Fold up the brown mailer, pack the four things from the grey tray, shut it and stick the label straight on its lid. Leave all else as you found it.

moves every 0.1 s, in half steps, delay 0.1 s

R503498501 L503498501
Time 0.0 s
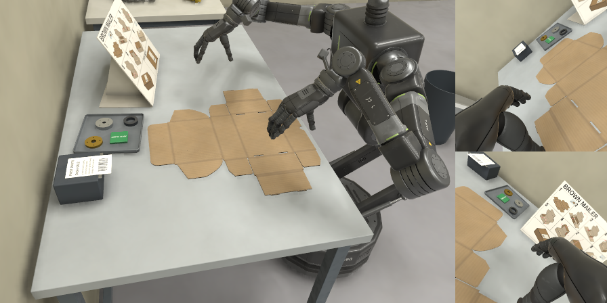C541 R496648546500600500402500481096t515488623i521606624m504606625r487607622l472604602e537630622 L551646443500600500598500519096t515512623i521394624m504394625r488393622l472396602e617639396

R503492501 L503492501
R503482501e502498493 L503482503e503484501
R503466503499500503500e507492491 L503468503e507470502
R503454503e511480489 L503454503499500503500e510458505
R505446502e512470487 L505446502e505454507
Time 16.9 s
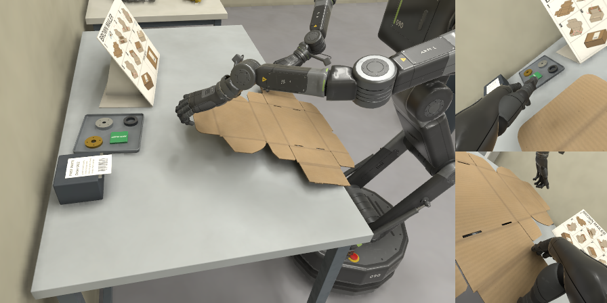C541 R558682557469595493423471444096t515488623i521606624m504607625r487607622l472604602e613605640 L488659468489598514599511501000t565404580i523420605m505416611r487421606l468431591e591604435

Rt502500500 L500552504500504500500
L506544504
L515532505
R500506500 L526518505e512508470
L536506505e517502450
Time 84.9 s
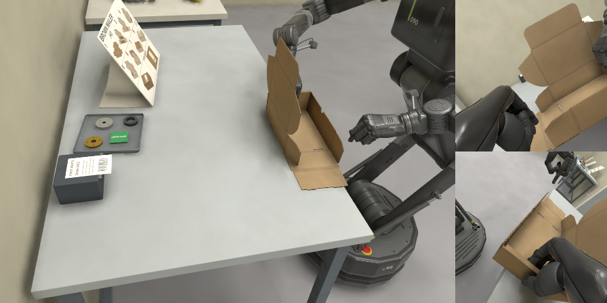C541 R566676527498600509523510403007t517534625i523555626m504555625r487554622l473551609e595624612 L600662454452586516588547509000t521456581i518453624m506456574r490460566l478462559e694607392

Rt500499500i501502500m500503500r500503500l500503500
Rt500498499i501502499r500504500l500504500
Rt499493499i500509499m500508500r500509500l500512500
Rt499490499i499514499m500512500r500510500l499516500
Rt499492500i498511500r500509500l500511500
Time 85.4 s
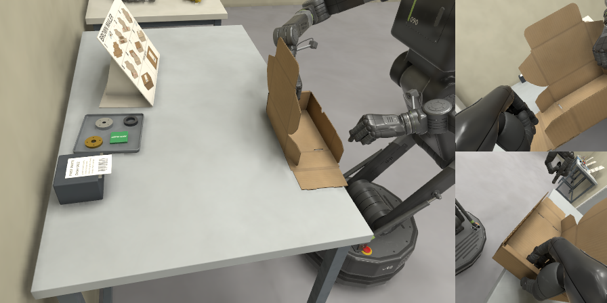C541 R566676527498600510523510403018t516529624i524562625m503561625r488561621l473560609e595624612 L600662454452586516588547509000t521456581i518453624m506456574r490460566l478462559e694607392

Rt499496500i498505500r500507500l500509500
hold
Ri499500500
R501488502498500501500t500503500r500498500l500498500
R501466504t500510498i499497499m501498499
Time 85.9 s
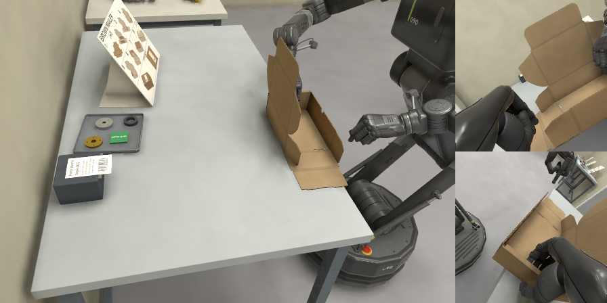C541 R566676527498600510523510403032t515523624i521570625m503570625r487570622l473572609e595624612 L600662454452586516588547509000t521456581i518453624m506456574r490460566l478462559e694607392

R503448507493502498500t500502500i500498500m501498500l500498500e497476520
R503440514489506498500t500505499i500497500l500499500
R505446517488506496500t501511497i500494499m500497499r500498500l500497500
R504458522490504497500t500501500i500497500m500497500
R501476523492502497500t500503500i500497500m500498500l500498500
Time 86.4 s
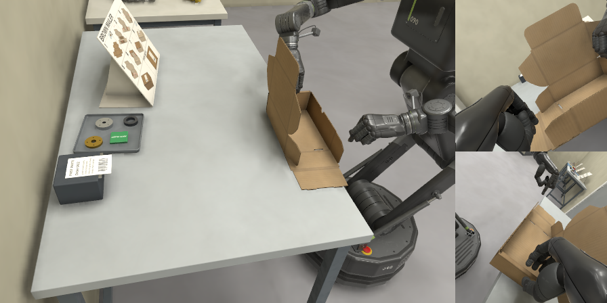C541 R566664530499600502520503402016t516535622i521565624m504566624r488567621l473568609e596619618 L600662454452586516588547509000t521456581i518453624m506456574r490460566l478462559e694607392

R497496520t501512496i500493498m500496499r500499500
R498510511t500498501i500501500m499500500
R498518505t499493502i500503501m500500501
R499522503
R500522500i500501501
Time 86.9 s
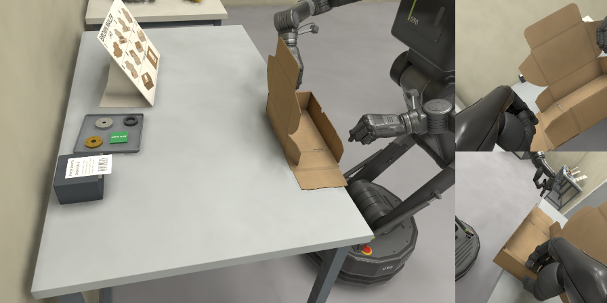C541 R566665533500600500520500402017t515532624i521564625m504565625r488565621l473567609e598619622 L600662454452586516588547509000t521456581i518453624m506456574r490460566l478462559e694607392

R501522502
Ri500502501
Ri500504501m499503501
Ri500505502
Ri500506502m499504501
Rm500505501
Ri500507502m500505501 Le489488494
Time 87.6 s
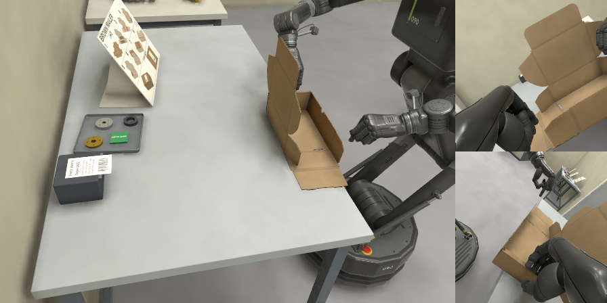C541 R566665532500600498520498402018t515530624i521562624m504563624r488565621l473567609e598619621 L600661454452586516588547509000t521456581i518453624m506456574r490460566l478462559e694607392

Ri500507503m500505502 Le481482490
Ri500508503 Le477480490
Rm500503502 Le479482491
Ri500509502 Le480482493
Le480480493
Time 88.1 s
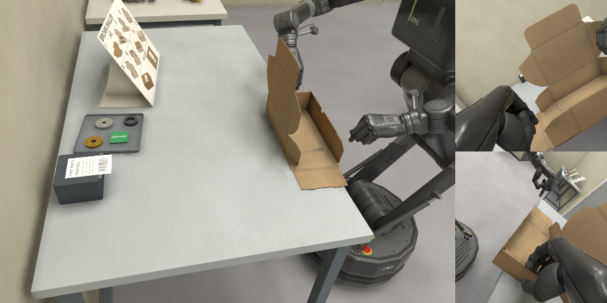C541 R566665532500600498520498402020t515529624i521562625m504566625r488565621l473567609e598619621 L600661454452586516588547509000t521456581i518453624m506456574r490460566l478462559e690604390

Ri501509502 Le480482493
Ri501510502 Le480482493
Rm500501501 Le480482493
Le481482495
Ri500511502 Le478480493
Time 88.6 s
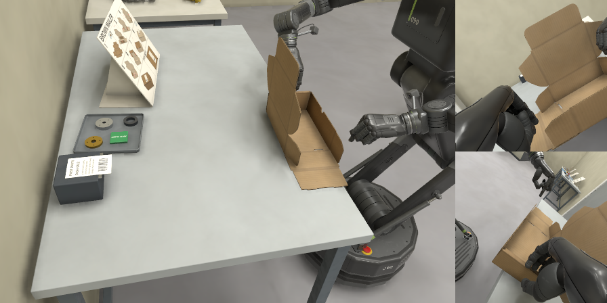C541 R566665532500600498520498402020t515529624i521563625m504566625r488565621l473567609e598619621 L600661454452586516588547509000t521456581i518453624m506456574r490460566l478462559e685600388

Le479484495
Rm500500501 Le479484495
R500522504i500512503m500500502 Le479482495
Le475480497
Rm500499502 Le475480497
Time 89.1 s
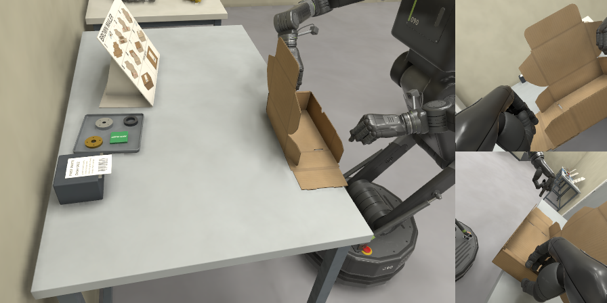C541 R566665532500600498520498402020t515529624i521563625m504566625r488565621l473567609e598620621 L600661454452586516588547509000t521456580i518453624m506456574r490460566l478462559e679595388

Ri500512502m500499501
Ri500513502
hold
Ri501512502m500499501
hold
Ri501512502 L496500500
Rm499498500 L467504487509498495500
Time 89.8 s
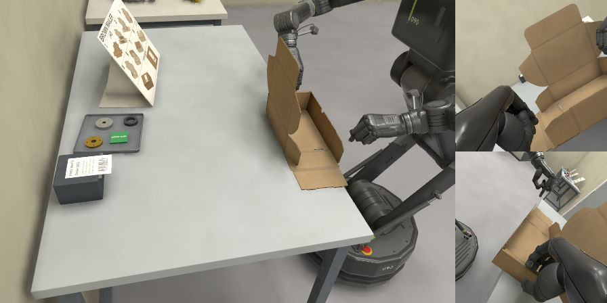C541 R566665532500600498520498402021t515529624i521564626m504566626r488565621l473567609e599619621 L600661454452586516588547509000t521456580i518453624m506456574r490460566l478462559e676593387

L429508467521496488500
Ri501512502 L400510453528492483500
Ri501512502 L392510450529492480500
L392516454530490482500
L394524460528488485500
